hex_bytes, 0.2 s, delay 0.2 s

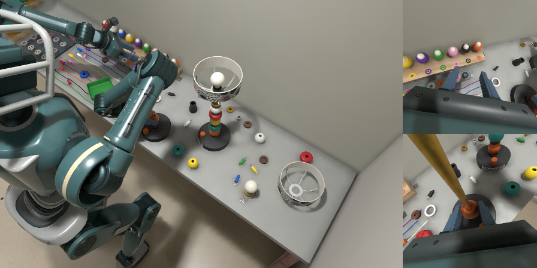R -190 949 662, 67 71 22, 32 -1 -95, 39. L -282 866 925, 65 71 28, 39 0 -92, 47. Base. Camera 1026, 0 85 53, 100 1 0

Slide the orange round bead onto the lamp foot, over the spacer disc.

7DF8008208088047F684D800800800800800800923800800800
